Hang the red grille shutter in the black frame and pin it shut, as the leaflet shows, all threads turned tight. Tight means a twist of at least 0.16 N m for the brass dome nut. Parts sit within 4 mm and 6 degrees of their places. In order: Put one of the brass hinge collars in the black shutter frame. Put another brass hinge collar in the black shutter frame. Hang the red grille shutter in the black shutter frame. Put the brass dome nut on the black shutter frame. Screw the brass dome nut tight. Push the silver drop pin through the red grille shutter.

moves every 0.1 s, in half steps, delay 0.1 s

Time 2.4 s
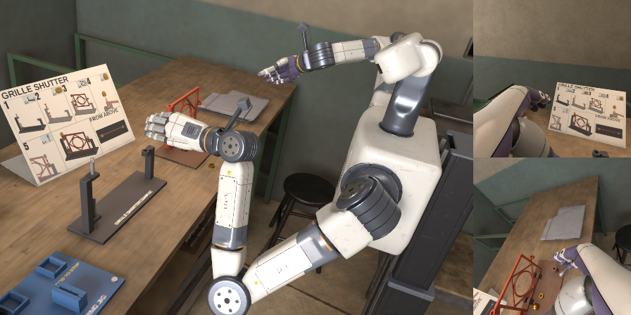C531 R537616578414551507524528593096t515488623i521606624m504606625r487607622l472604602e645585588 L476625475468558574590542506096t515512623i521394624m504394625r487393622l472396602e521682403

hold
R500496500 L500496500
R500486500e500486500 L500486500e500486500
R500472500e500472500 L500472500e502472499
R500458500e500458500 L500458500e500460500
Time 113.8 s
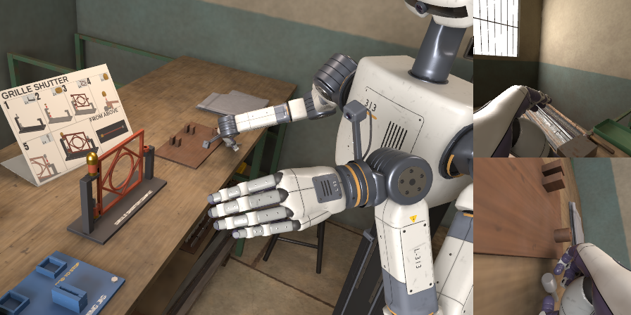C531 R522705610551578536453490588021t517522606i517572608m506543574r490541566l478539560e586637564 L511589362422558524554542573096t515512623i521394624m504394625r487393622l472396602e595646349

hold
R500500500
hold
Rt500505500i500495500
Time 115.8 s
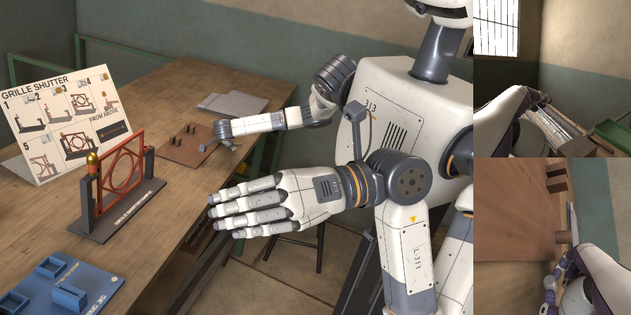C531 R522705609553576538454488588006t518531607i518561609m507543568r490541561l479539555e585639563 L511589362422558524554542573096t515512623i521394624m504394625r487393622l472396602e595646349

hold
Rm500500497r500501497l500501498
hold
hold
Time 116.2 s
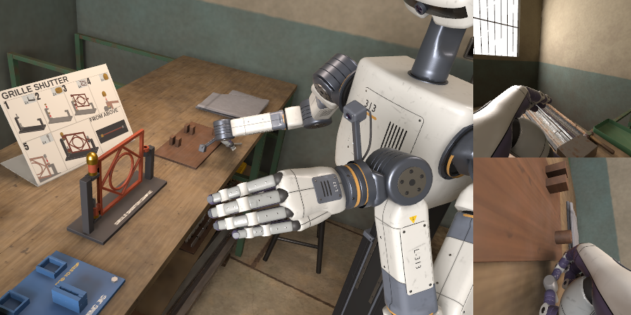C531 R522705609553576538454488588006t518531607i518561609m507544565r490541557l479540552e585639563 L511589362422558524554542573096t515512623i521394624m504394625r487393622l472396602e595646349

Rt500507496m500501498r499501499l500501499
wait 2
R497482497
R491462493501500502500e501480514
R483448485504498509500e506464526
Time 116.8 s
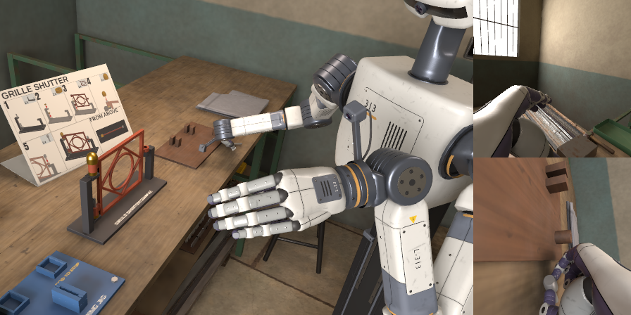C531 R521702609553576538454488588007t518531607i518561609m507545563r490542556l478541551e585637564 L511589362422558524554542573096t515512623i521394624m504394625r487393622l472396602e595646349

R480450478505496517500e509458529
R477450468506492526500e515454528
R475450463509490533500e515450528
R471452460510488537500e511446528
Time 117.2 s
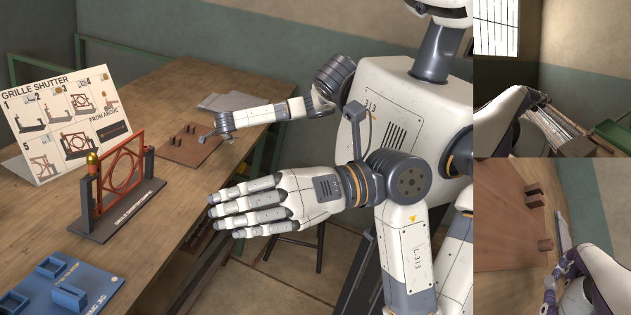C531 R517692604540581543453478585007t518531607i518561609m507545563r490542556l478541551e588628570 L511589362422558524554542573096t515512623i521394624m504394625r487393622l472396602e595646349

R473454459510488537500e504448526
R473454459508488536500e505458519
R473456459508488536500
R471454458508488536500
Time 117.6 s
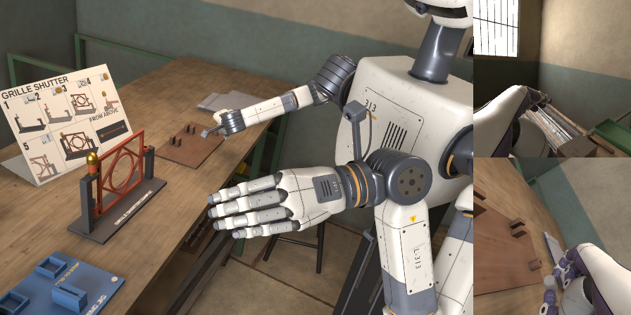C531 R510683596514585551454460579007t518531607i518561609m507545563r490542556l478541551e590620574 L511589362422558524554542573096t515512623i521394624m504394625r487393622l472396602e595646349

R470454456506488536500
R467452455502486538500
R465454454499484537500
R464454452495484536500e504488505
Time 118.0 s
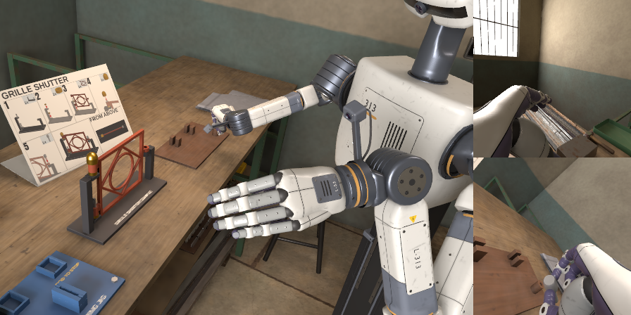C531 R502673587486583554459446574007t518531607i518561609m507545563r490542556l478541551e593621572 L511589362422558524554542573096t515512623i521394624m504394625r487393622l472396602e595646349

R461456451492482533500e488466518
R459456450486480531500e476448527
R456460448481478529500e472444526
R456464448477478524500e471442524
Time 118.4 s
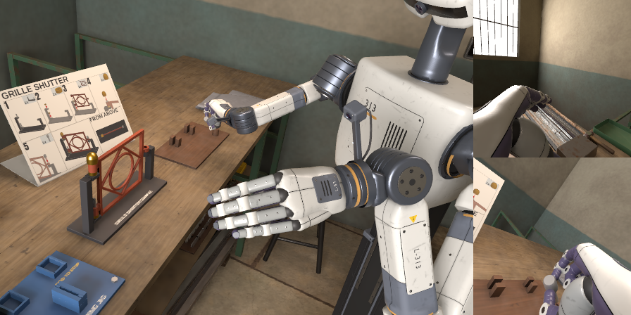C531 R492663575458580542463443573007t518531607i518561609m507545563r490542556l478541551e590612577 L511589362422558524554542573096t515512623i521394624m504394625r487393622l472396602e595646349

R457466450476478520500e481456516
R458468452472478517500e491468510
R457472450471478514500e487470510
R454474447468478512500e483478507
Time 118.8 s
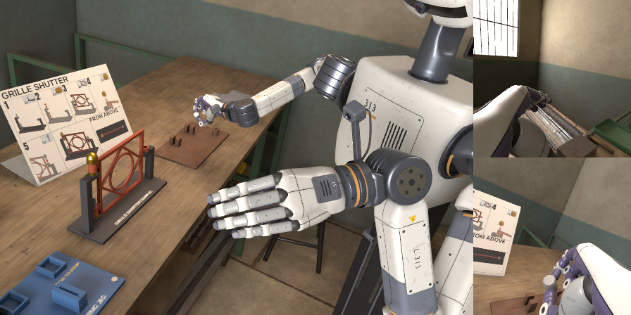C531 R484657565444580522459450577007t518531607i518561609m507545563r490542556l478541551e586604579 L511589362422558524554542573096t515512623i521394624m504394625r487393622l472396602e595646349

R450478444468480511500
R448482443464482508500
R445486442465482505500
R443490443464484501500
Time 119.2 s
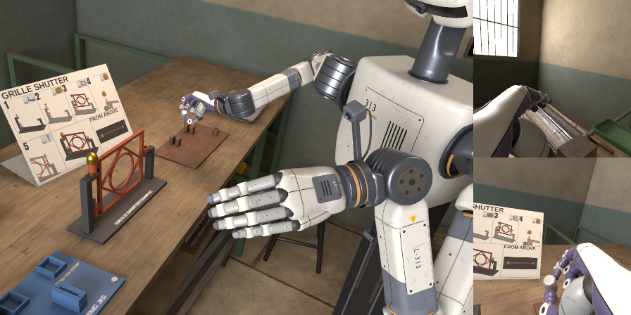C531 R473653553438578495451466580007t518531607i518561609m507545563r490542556l478541551e581604580 L511589362422558524554542573096t515512623i521394624m504394625r487393622l472396602e595646349

R442496441464486497500
R442498439462486496500
R442500439464488495500
R441506442470490495500
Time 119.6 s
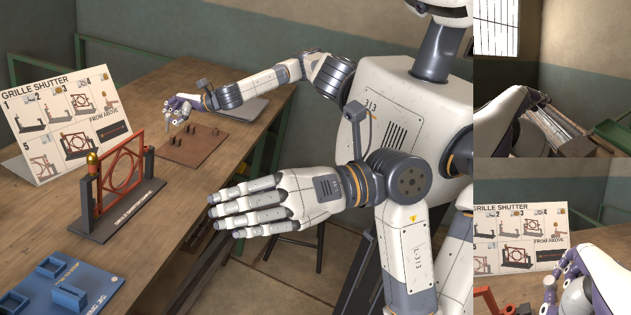C531 R461652539441574469442488581007t518531607i518561609m507545563r490542556l478541551e569603580 L511589362422558524554542573096t515512623i521394624m504394625r487393622l472396602e595646349

R445512446477492496500
R454514460e429472494
R468512474495498498500e437462492
R483508485
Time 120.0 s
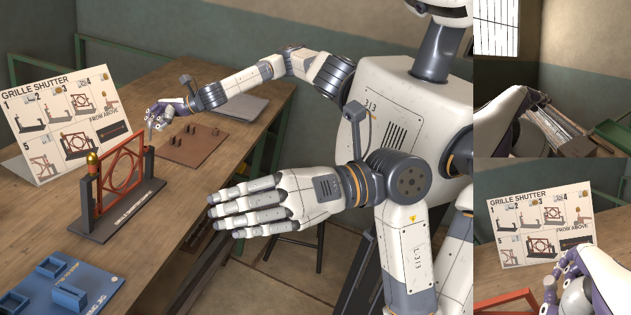C531 R450654529444570456439500579007t518531607i518561609m507545563r490542556l478541551e554598579 L511589362422558524554542573096t515512623i521394624m504394625r487393622l472396602e595646349

hold
hold
hold
hold
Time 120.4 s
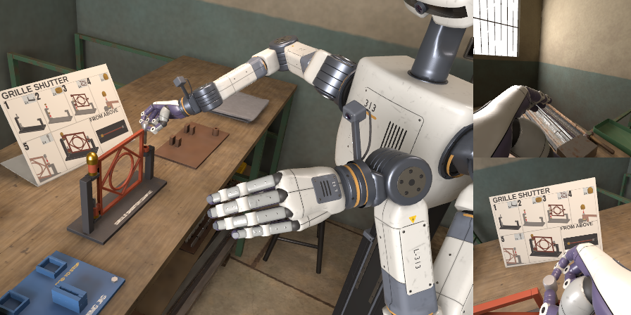C531 R449655528445570456438501579007t518531607i518561609m507545563r490542556l478541551e553597579 L511589362422558524554542573096t515512623i521394624m504394625r487393622l472396602e595646349

R501508497
R503518497e491492499
R503522497e483490496
R502520499e484484498
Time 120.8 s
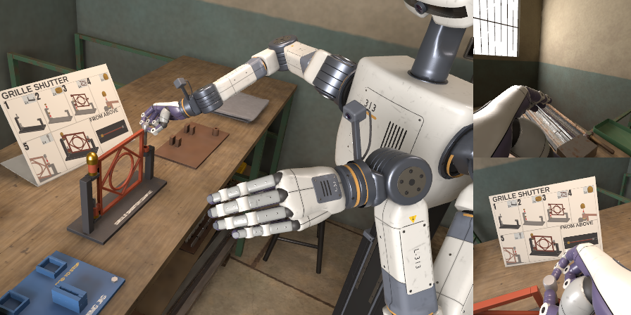C531 R450657528445570456438501579007t518531607i518561609m507545563r490542556l478541551e551595578 L511589362422558524554542573096t515512623i521394624m504394625r487393622l472396602e595646349

R500518500e483488496
R498518501e483490496
R498518501e486490497
R499520498e483490496
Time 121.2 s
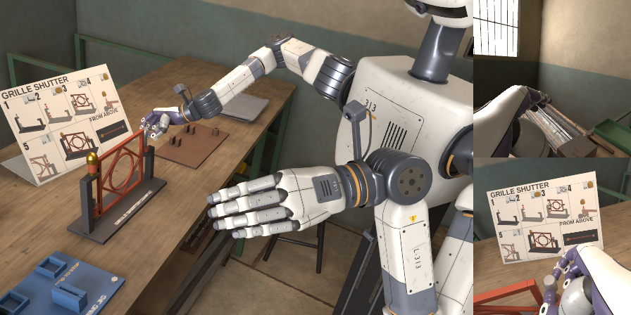C531 R449661528445570456438501579007t518531607i518561609m507545563r490542556l478541551e548593578 L511589362422558524554542573096t515512623i521394624m504394625r487393622l472396602e595646349

R500524500e476486492
R500532500e468484489
R500534500e467488487
R500530500e470488488
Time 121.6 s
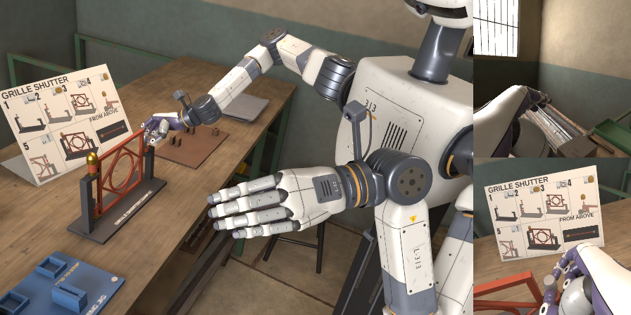C531 R449667527445570456438501579007t518531607i518561609m507545563r490542556l478541551e542590576 L511589362422558524554542573096t515512623i521394624m504394625r487393622l472396602e595646349

R500520500
hold
hold
hold
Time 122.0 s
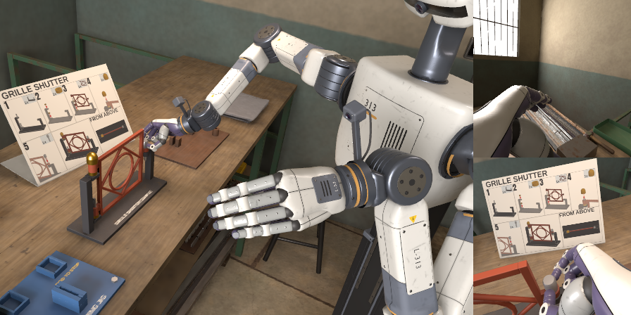C531 R449670527444570456438501579007t518531607i518561609m507545563r490542556l478541551e539589575 L511589362422558524554542573096t515512623i521394624m504394625r487393622l472396602e595646349

hold
hold
Rt500503498i501495497
Rt501500500i500499500
Rt500498500i500502500
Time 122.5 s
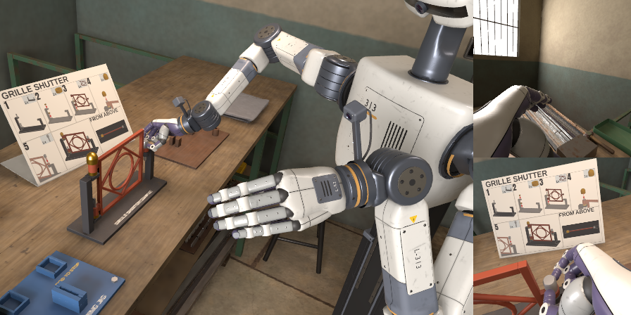C531 R449670527445570456438501579007t518531607i518561609m507545563r490542556l478541551e539589575 L511589362422558524554542573096t515512623i521394624m504394625r487393622l472396602e595646349

Rt500495501i500504500
Rt499494498i499510499m500499503r500499502l500499502
Rt499493499i499508499m500499506l501498503
Rt499498499i499504499m500500507r500499506l500499505
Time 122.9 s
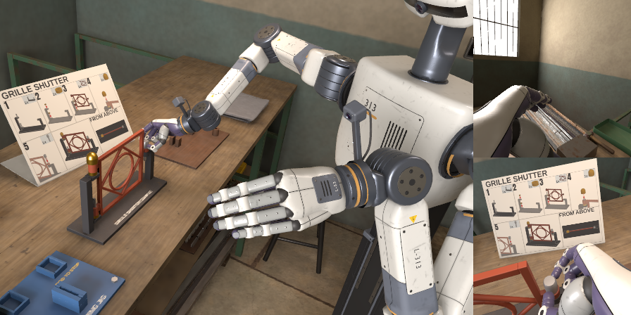C531 R449670527445570456438501579016t518525606i517568608m507544564r490541557l478540552e539589575 L511589362422558524554542573096t515512623i521394624m504394625r487393622l472396602e595646349

Rm500500506r500499504
R506490504t500500501i500501500m500500505l500500502
R515474511i500501500m500500504r500500502l501500502
R525456520t498490504i498511505r500500502
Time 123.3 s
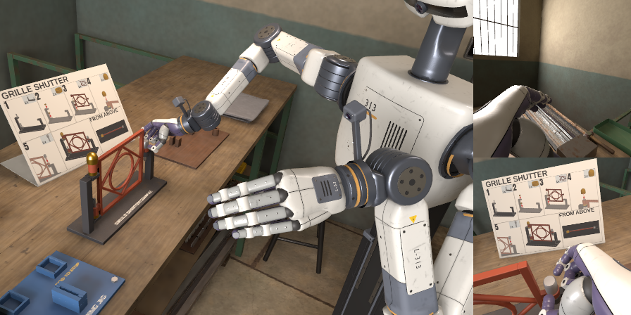C531 R450669528445571456439501579018t517523606i517571608m507543572r490540562l478539556e543590576 L510589362422558524554542573096t515512623i521394624m504394625r487393622l472396602e595646349

R532444526t497486509i498511508r500500502
R540432530i499509506r500500502l500500502
R544420534i500505503r500500502
R544418536t500498501
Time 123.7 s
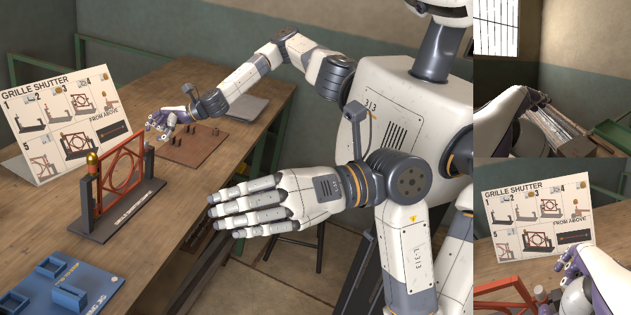C531 R457657533445571456439501579038t514510615i515582615m507544574r490540565l479539559e561589581 L511589362422558524554542573096t515512623i521394624m504394625r487393622l472396602e595646349

R544422534t501500500i500502501
R536434527
R525454520
R513474512
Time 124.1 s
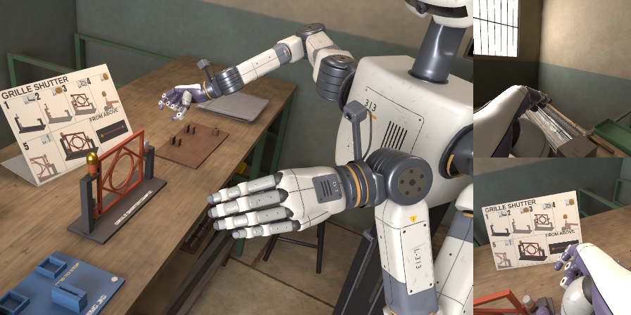C531 R465642540445571456439501579040t515509615i515585616m507544574r490540566l478539560e575583582 L511589362422558524554542573096t515512623i521394624m504394625r487393622l472396602e595646349

hold
hold
hold
hold
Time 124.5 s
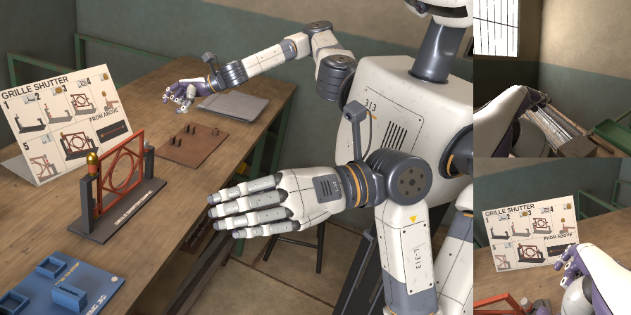C531 R466640541445571456438501579040t515510615i515585616m507544574r490540566l478539560e577582582 L511589362422558524554542573096t515512623i521394624m504394625r487393622l472396602e595646349

hold
hold
hold
hold
